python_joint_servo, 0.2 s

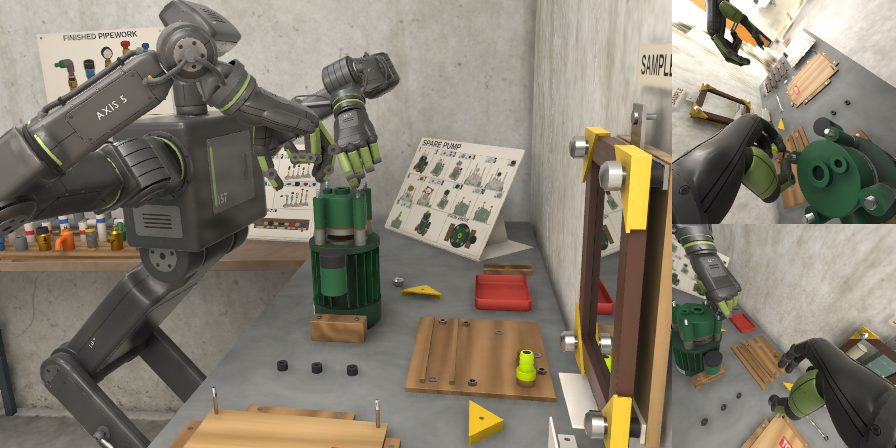R joints 122 84 -86 115 118 -74 6, 373 -283 345, 1 25 -97, 81 56 15, 43, tips 15 18 124, 24 75 125, 6 76 126, -10 40 66, -21 39 60. L joints 117 30 -91 119 94 -57 15, 374 -27 275, 23 6 -97, -25 97 0, 3, tips 18 -33 107, 19 -58 108, 6 -45 64, -10 -42 57, -21 -41 52. Torso joints 325. Base. Camera 723 -1034 487, -36 90 -25, 93 36 -5
right.servo_j([2.128, 1.473, -1.501, 2.009, 2.063, -1.291, 0.106])
right.gripper.move(0.043)
right.move_thumb(0.015, 0.018, 0.124)
right.move_index(0.024, 0.075, 0.125)
right.move_middle(0.006, 0.076, 0.126)
right.move_ring(-0.010, 0.040, 0.066)
right.move_little(-0.021, 0.039, 0.060)
left.servo_j([2.050, 0.523, -1.595, 2.081, 1.644, -0.986, 0.268])
left.gripper.move(0.003)
left.move_thumb(0.018, -0.033, 0.107)
left.move_index(0.019, -0.058, 0.108)
left.move_middle(0.006, -0.045, 0.064)
left.move_ring(-0.010, -0.042, 0.057)
left.move_little(-0.021, -0.041, 0.052)
torso.move(0.325)
base.move(0.000, 0.000, 0.000)

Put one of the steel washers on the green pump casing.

right.gripper.move(0.042)
left.servo_j([2.042, 0.528, -1.594, 2.088, 1.636, -0.976, 0.264])
left.gripper.move(0.001)
left.move_thumb(0.018, -0.036, 0.105)
left.move_index(0.019, -0.055, 0.106)
left.move_ring(-0.010, -0.041, 0.058)
